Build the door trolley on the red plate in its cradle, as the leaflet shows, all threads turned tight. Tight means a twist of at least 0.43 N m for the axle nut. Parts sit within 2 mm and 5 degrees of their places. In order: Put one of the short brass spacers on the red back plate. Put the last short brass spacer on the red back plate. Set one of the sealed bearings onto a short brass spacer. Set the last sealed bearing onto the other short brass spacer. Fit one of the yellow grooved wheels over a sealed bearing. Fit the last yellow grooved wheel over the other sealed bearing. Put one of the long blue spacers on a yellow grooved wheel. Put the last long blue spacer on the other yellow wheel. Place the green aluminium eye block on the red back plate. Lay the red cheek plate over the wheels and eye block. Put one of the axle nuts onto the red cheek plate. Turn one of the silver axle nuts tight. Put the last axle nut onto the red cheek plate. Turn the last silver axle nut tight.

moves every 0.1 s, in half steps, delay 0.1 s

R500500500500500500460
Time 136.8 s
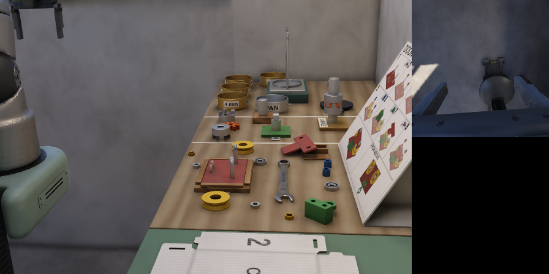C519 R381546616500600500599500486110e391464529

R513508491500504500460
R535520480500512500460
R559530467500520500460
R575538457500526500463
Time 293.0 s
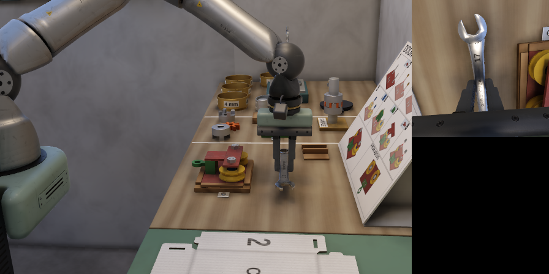C519 R538609505499600499401499516017e465502532

R498522499
R500510500
R499508502
hold
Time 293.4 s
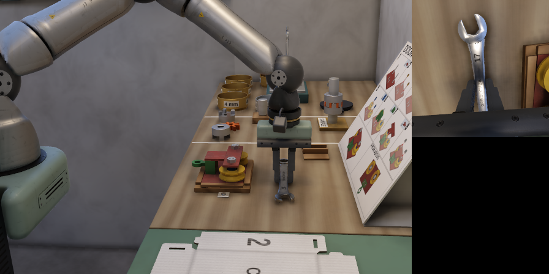C519 R538614504500600500401500516017e467506533

R500502500
hold
hold
R500500500500500500517
hold
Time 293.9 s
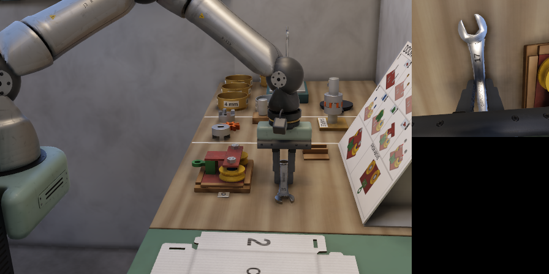C519 R538614504500600500401500516017e468507533

hold
hold
R500496500
R500474500
R500448500
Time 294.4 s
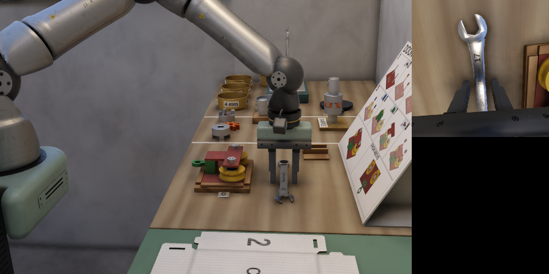C519 R538614504500600500401500516034e468507533

R500422500
R498408499500500500536
R500408500
R500418500
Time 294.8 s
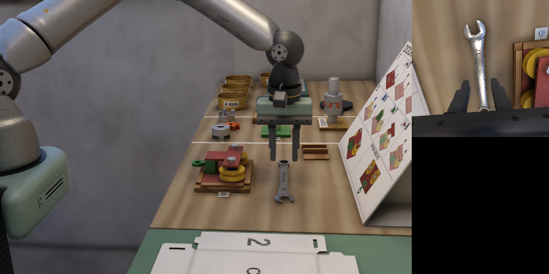C519 R538598504500600500401500516036e463498532

R501440498
R500464500
R500484500
hold
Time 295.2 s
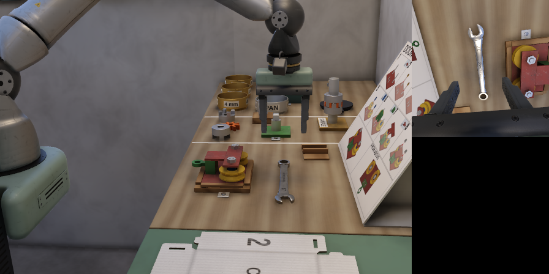C519 R538585504500600500401500516070e459492530

hold
hold
R502500501
hold
hold
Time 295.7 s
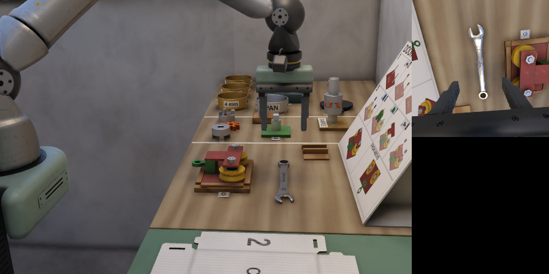C519 R538584504500600500401500516070e458491530

hold
hold
hold
hold
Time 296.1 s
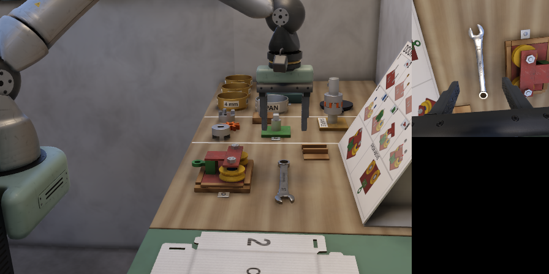C519 R538584504500600500401500516070e458491530

hold
hold
hold
hold
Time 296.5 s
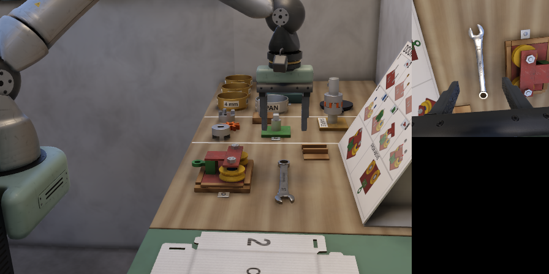C519 R538584504500600500401500516070e458491530

done
